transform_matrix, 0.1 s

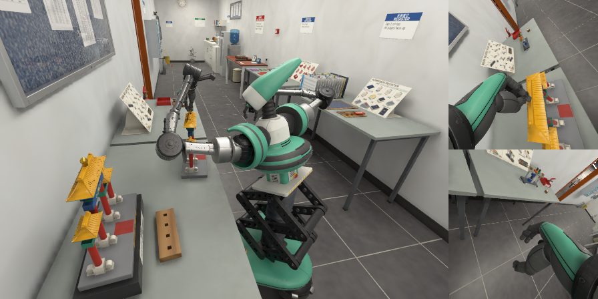R 421 -298 133, 1 0 -100, 100 9 1, 51, tips 15 14 124, 24 80 125, 7 80 125, -10 41 66, -21 39 59. L 445 201 308, 1 0 -100, -93 37 -1, 0, tips 15 -53 120, 24 -46 124, 4 -51 124, -10 -42 58, -21 -41 52. Base. Camera -368 855 672, 57 -65 -50, -74 -67 3
right matrix: -0.086 0.996 0.005 0.421 0.996 0.086 -0.001 -0.298 -0.002 0.005 -1.000 0.133; gripper: 0.051; thumb: 0.015 0.014 0.124; index: 0.024 0.080 0.125; middle: 0.007 0.080 0.125; ring: -0.010 0.041 0.066; little: -0.021 0.039 0.059
left matrix: -0.373 -0.928 0.009 0.445 -0.928 0.373 -0.005 0.201 0.001 -0.010 -1.000 0.308; gripper: 0.000; thumb: 0.015 -0.053 0.120; index: 0.024 -0.046 0.124; middle: 0.004 -0.051 0.124; ring: -0.010 -0.042 0.058; little: -0.021 -0.041 0.052
base: 0.000 0.000 0.000

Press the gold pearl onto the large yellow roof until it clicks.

right matrix: -0.086 0.996 0.003 0.423 0.996 0.086 -0.001 -0.299 -0.001 0.003 -1.000 0.133; thumb: 0.015 0.013 0.124; little: -0.021 0.039 0.058
left matrix: -0.375 -0.927 -0.001 0.448 -0.927 0.375 0.000 0.200 0.000 0.002 -1.000 0.327; thumb: 0.016 -0.042 0.122; index: 0.023 -0.056 0.126; middle: 0.005 -0.057 0.124; ring: -0.010 -0.041 0.062; little: -0.020 -0.039 0.054
